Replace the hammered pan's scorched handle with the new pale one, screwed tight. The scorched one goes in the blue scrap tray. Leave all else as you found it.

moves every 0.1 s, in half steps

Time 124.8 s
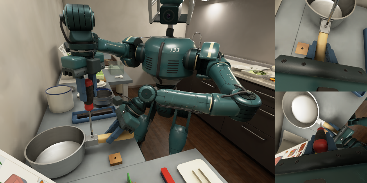C523 R464550353500600500550500587029e446517423 L476594357437575479469500595027e584554355

R501500503500382500500e497504503
R500500504500382500500
R500500504500384500500
R498500504500384500500e498498505
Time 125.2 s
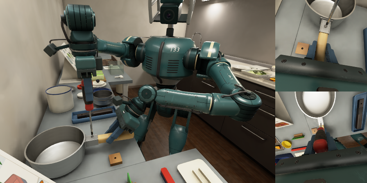C523 R464550354500600500458500591029e445518423 L476594357437575479469500595027e584554355

R496498505498380499500
R496502505498396499500
R499514502500438500500
R503520499502494501500
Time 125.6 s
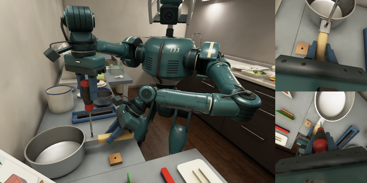C523 R464551355500600500409500542029e444519424 L476594357437575479469500595027e584554355

R503514497502554501500
R501510498500598500500e498502499
R501510494502616501500e502498501
R501510494502622501500e504496500
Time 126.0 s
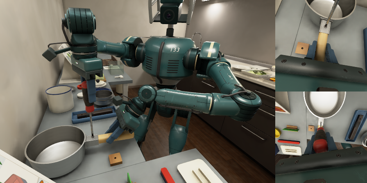C523 R464552355501600499438501578029e445519424 L476594357437575479469500595027e584553355

R498510495502620501500
R496510494502618501500
R494508493502620501500
R497510497501620503500e501496498
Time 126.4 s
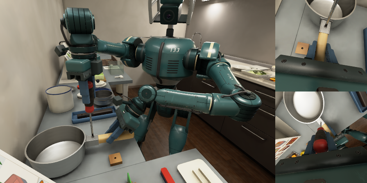C523 R464552353501600500529500596029e446519423 L476594357437575479469500595027e584554355

R495510496501620503500
R493510497502622501500
R493510497502622501500
R492510499502622501500
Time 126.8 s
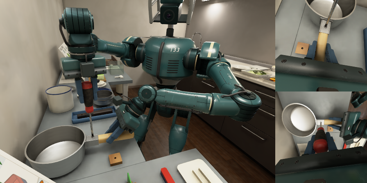C523 R464552353501600499586499551029e446518423 L476594357437575479469500595027e584554355

R491510500502620501500e497496501
R491510500502620501500e497496503
R493510501504622502500e499498502
R493510501504622502500e499498502
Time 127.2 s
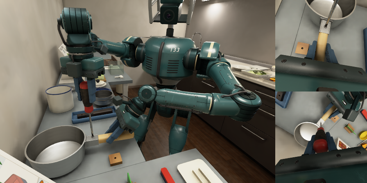C523 R463552353501600499591499459029e445517423 L476594357437575479469500595027e584554355

R495510502504622502500
R493510506502620501500
R495510507502620501500
R497510507502620501500
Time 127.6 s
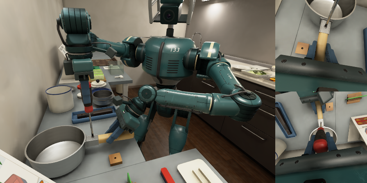C523 R462552354501600499528499404029e444517424 L476594357437575479469500595027e584554355

R500510504504622502500e498494504
R500510504504608502500
R498510504502564501500
R499510502502522501500
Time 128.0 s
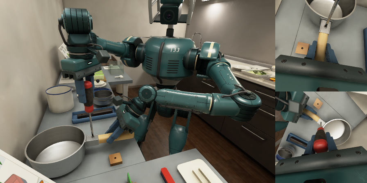C523 R462552354500600499461499408029e444516425 L476594357437575479469500595027e584554355

hold
hold
R498498499
R496488498503494499500
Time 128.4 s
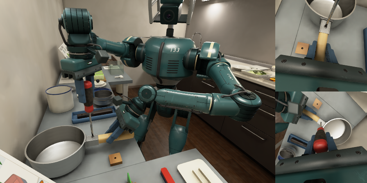C523 R462552354500600499459499409029e444516425 L476594357437575479469500595027e584554355

R497488497503454499500
R500492496500410500500
R499498497498388499500
R501500498498382499500e500500500
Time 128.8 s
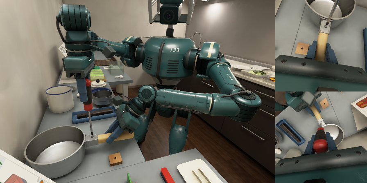C523 R462550354501600500512500401029e445516424 L476594357437575479469500595027e584554355

R500500496498384499500
R503498493500384500500
R504500495500384500500
R503500499498382499500e501498498
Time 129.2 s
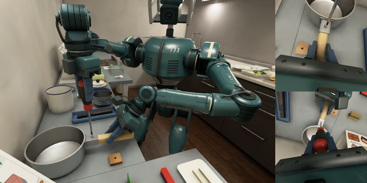C523 R462550353500600500583500444029e447517423 L476594357437575479469500595027e584554355

R504500500498382499500
R504498500498382499500
R507500499500382500500
R506500501500382500500e503498499
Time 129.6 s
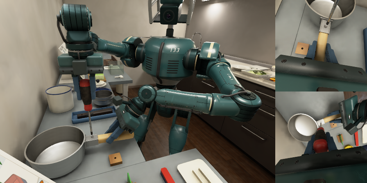C523 R463550353501600500597499526029e447517423 L476594357437575479469500595027e584554355

R504500500500382500500
R503498503498382499500
R505500504498382499500
R503500503500382500500e496502505
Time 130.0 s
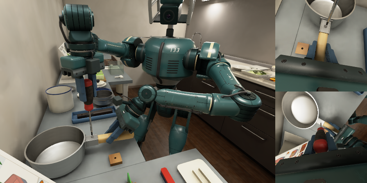C523 R464550353501600500553500585029e446518423 L476594357437575479469500595027e584554355

R502500505500384500500
R502500505500382500500
R497500507498384499500e492504503
R498498505498382499500e493500506
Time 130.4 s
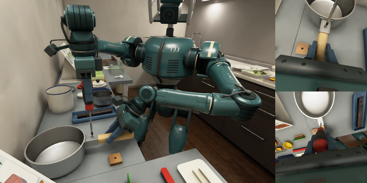C523 R464550354500600500471500596029e445518423 L476594357437575479469500595027e584554355

R496498505498382499500
R499502502500388500500
R499512502500430500500
R500520500500480500500
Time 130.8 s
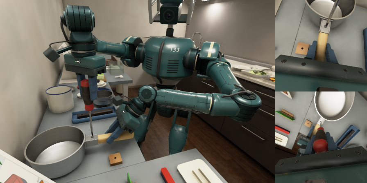C523 R464551355500600500410500543029e444520424 L476594357437575479469500595027e584554355

R501516498500542500500e497502503
R502510496502590501500e502496501
R500510496502614501500e503496499
R498510495502620501500
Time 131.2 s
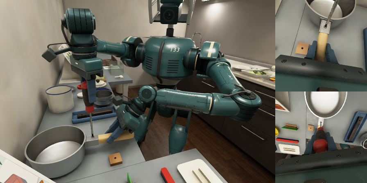C523 R464552354501600500442501582029e444519424 L476594357437575479469500595027e584554355

R498510495502620501500
R498510495501622503500
R499510493503622503500
R494510493504622502500e506496496
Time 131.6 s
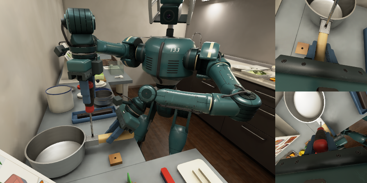C523 R464552353501600499524500597029e445519423 L476594357437575479469500595027e584554355

R493510497502620501500e501492498
R495510498501620503500
R495510498503622503500
R491510496504622502500
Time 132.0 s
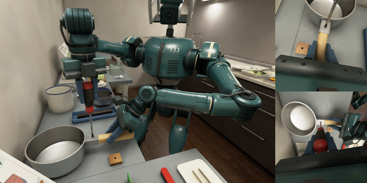C523 R464552353501600499584500555029e446518423 L476594357437575479469500595027e584554355

R491510500502620501500
R490510502502620501500e495498502
R493510501504622502500e498494504
R492510503504620502500
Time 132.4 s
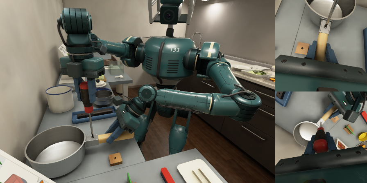C523 R463552352501600499592499462029e446518423 L476594357437575479469500595027e584554355

R494510504504620502500
R495510507502622501500
R497510507502620501500e492502503
R496510505504620500500e496498505
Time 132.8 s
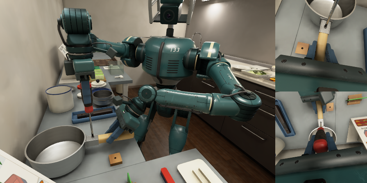C523 R462552354501600499532499405029e444518424 L476594357437575479469500595027e584554355

R498510504504622500500e498496504
R500510504504614502500e498498504
R500510504502572501500
R499508502502530501500
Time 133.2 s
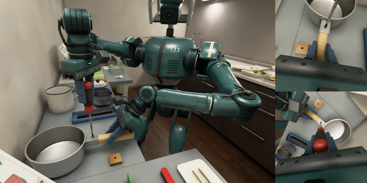C523 R462552354501600499461500408029e444517425 L476594357437575479469500595027e584554355

hold
hold
R500498500
R499488502500494500500
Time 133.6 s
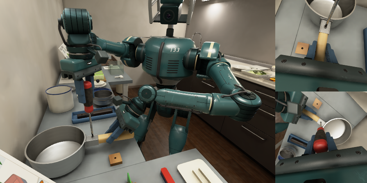C523 R462552354500600499459500409029e444516425 L476594357437575479469500595027e584554355

R498488499501454498500
R497492497501410498500
R500498496500388500500
R501500494500382500500e508496497
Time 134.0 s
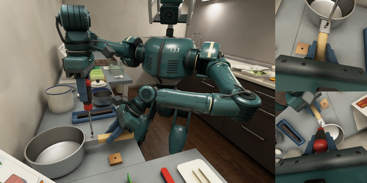C523 R462550354501600500512500401029e445517424 L476594357437575479469500595027e584554355

R500500496498384499500
R502498496498382499500
R503500497498380499500
R504500495500382500500
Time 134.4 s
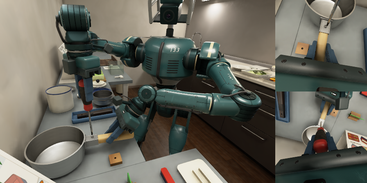C523 R462550353501600500583499444029e446517423 L476594357437575479469500595027e584554355

R506500496500384500500e506500496
R505500498500382500500
R504498500498380499500
R505500502498384499500e497502501
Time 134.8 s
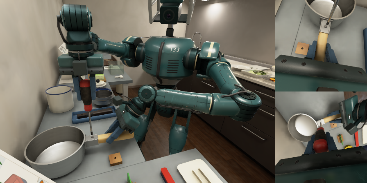C523 R463550352501600500597499526029e447518422 L476594357437575479469500595027e584554355

R505500504498382499500
R505500502500382500500
R504500502500382500500e501496503
R503500503500382500500
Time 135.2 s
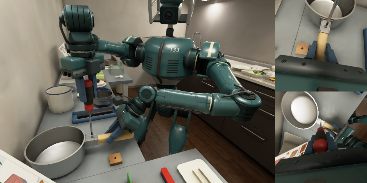C523 R464550353501600500544499590029e447518422 L476594357437574479469500595027e584554355

R499498506498382499500
R499500506498382499500
R499500506498382499500
R500500504500382500500e497498503
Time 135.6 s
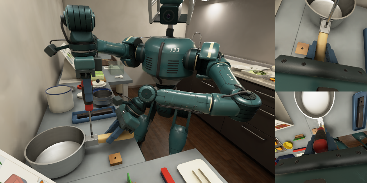C523 R464550354501600500461500592029e445519423 L476594357437575479469500595027e584554355

R498498504500382500500
R496500505498390499500
R497512503498430499500
R500520500500482500500
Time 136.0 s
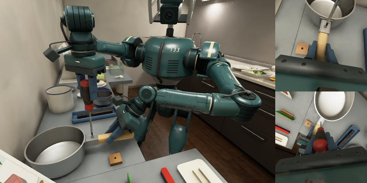C523 R463550355501600500411501546029e444520424 L476594357437575479469500595027e584554355

R503516497502544501500
R502510496502590501500e503498499
R501510494502614501500e504494500
R498510495502622501500
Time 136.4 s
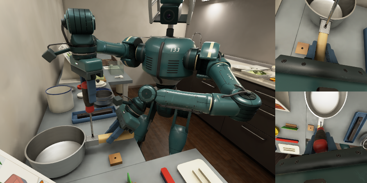C523 R464552354501600500442501581029e444519424 L476594357437575479469500595027e584554355

R500510496501622503500
R498510495501620503500
R495510491504620502500
R494510493504620502500e506496496
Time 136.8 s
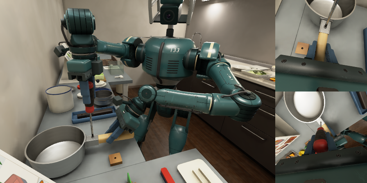C523 R464552353501600500524500597029e446520423 L476594357437575479469500595027e584554355

R496510494503622503500
R494510499501620503500
R490510498502620501500
R491510500502622501500e498498499
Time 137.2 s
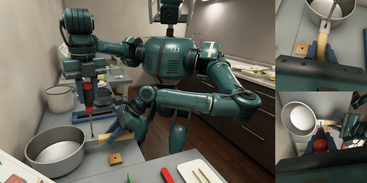C523 R464552353501600499584500555029e446519423 L476594357437575479469500595027e584554355

R491510500504622502500e500494500
R491510500504620502500
R492510503504622502500
R494510504504622502500
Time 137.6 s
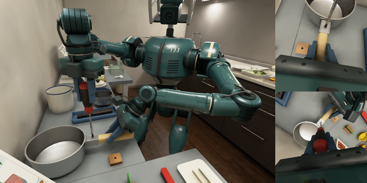C523 R463552353501600499592498462029e445518423 L476594357437575479469500595027e584554355

R494510504504620502500
R496510505504620502500e497498503
R498510505504618502500e496494505
R498510505504620502500e496500505
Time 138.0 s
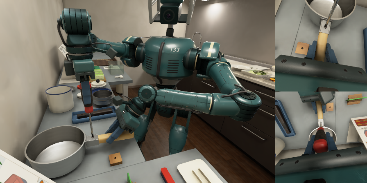C523 R462552353500600499532499405029e444518424 L476594357437575479469500595027e584554355

R497510507503622499500e495500502
R498510505503612499500
R500510504502572501500
hold
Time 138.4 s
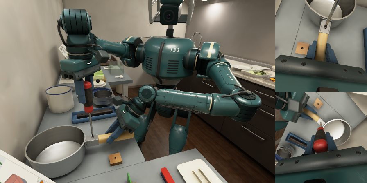C523 R462552354501600499461499408029e443517425 L476594357437575479469500595027e584554355

hold
R496510498503502499500
hold
hold
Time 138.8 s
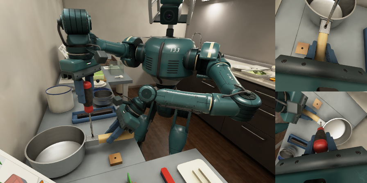C523 R462552354501600499459500409029e444517425 L476594357437575479469500595027e584554355

R500498500
R500488500502494501500
R501486498502454501500
R501492498500410500500
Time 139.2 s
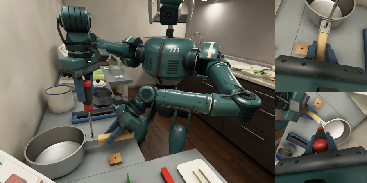C523 R462550354501600500471500404029e445517424 L476594357437575479469500595027e584554355

R499498497498388499500e502498496
R500500496498384499500
R501498492500380500500
R502500495500382500500
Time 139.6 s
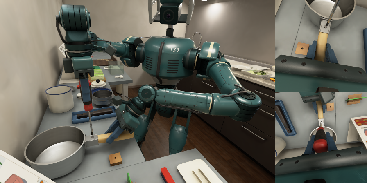C523 R462550353500600500551500414029e446517423 L476594357437575479469500595027e584554355

R504500495500382500500e505500498
R503500499498382499500
R504500500498380499500
R505500498500382500500e504498500
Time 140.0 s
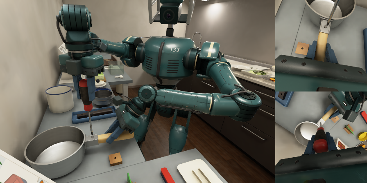C523 R462550353501600500598499483029e446518423 L476594357437575479469500595027e584554355

R505500498500382500500
R507498499500382500500
R505500504498382499500
R502500505498380499500
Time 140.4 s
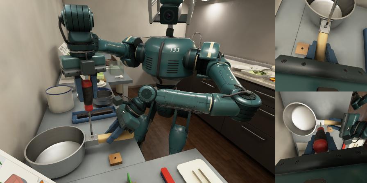C523 R464550353500600500577500563029e447518422 L476594357437574479469500595027e584554355

R503500503500382500500e498496504
R503500503500384500500
R503498503500384500500
R499500506498382499500
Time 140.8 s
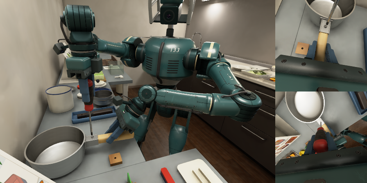C523 R464550353500600500503500600029e446518423 L476594357437574479469500595027e584554355

R499500506498382499500
R498500504500382500500e496500505
R498500504500382500500
R499500502500390500500e496488509
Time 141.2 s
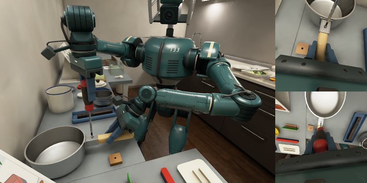C523 R464550354500600500426500567029e445519423 L476594357437575479469500595027e584554355

R496510505498430499500
R499518502500480500500
R499518497501542498500e497504501
R502510495502592501500e504496500
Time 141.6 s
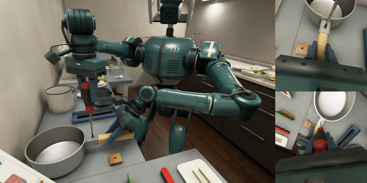C523 R464552355501600500415501553029e444518424 L476594357437575479469500595027e584554355

R501510494502614501500e504496500
R502510495501620503500
R501510494501620503500
R498510495501614503500
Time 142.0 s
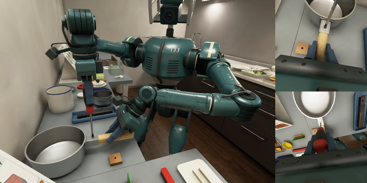C523 R465552354501600500482500598029e445517424 L476594357437575479469500595027e584554355

R493510495502574501500
hold
R496510498
hold
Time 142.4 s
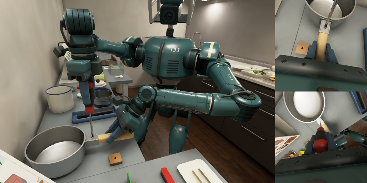C523 R464552353502600500513500599029e445517424 L476594357437575479469500595027e584554355

R498510499501506503500
R496510498501520503500
R496512498501538503500
R496512498501546503500
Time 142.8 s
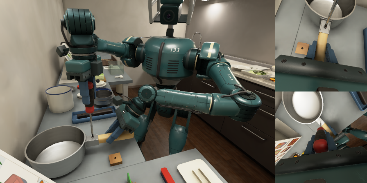C523 R465552353501600500522500598029e445517423 L476594357437575479469500595027e584554355

R496512498501548503500
R493512497502548501500
R493512497502550501500
R496512498501550503500
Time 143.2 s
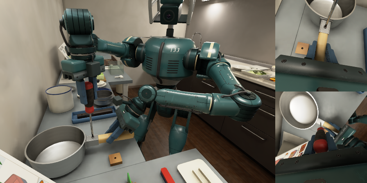C523 R464552353502600499557499582029e446518423 L476594357437575479469500595027e584554355

R496512498503548503500
R493512497504550502500
R500500500500490500500 L500500500
hold
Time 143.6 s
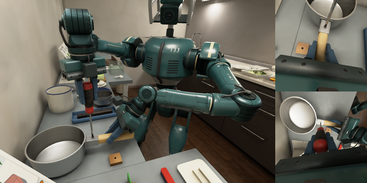C523 R464552353501600499571500570029e446518423 L476594357437575479469500595027e584554355

L500502500
hold
hold
R500504500
R500506500501506498500
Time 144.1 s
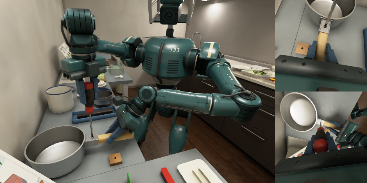C523 R464552353501600499566500575029e446518423 L476594357437574479469500595027e584554355

R498508499501510498500
R500508500500512500500
R498510499500512500500
R498510499500512500500
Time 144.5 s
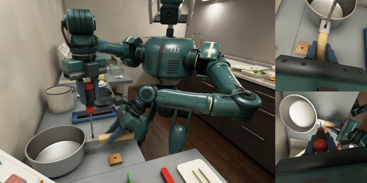C523 R464552353501600499572500569029e446518423 L476594357437575479469500595027e584554355

R498510499500512500500
R498510499500512500500
R498510499500512500500
R495510498501512498500
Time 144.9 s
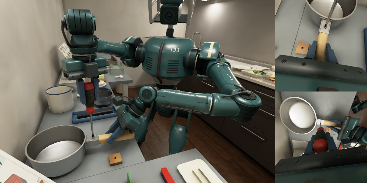C523 R465552353501600498577500564029e445519423 L476594357437575479469500595027e585554355

R495510498501512498500
R498512499500514500500
R499512497502514501500
R499510497502510501500
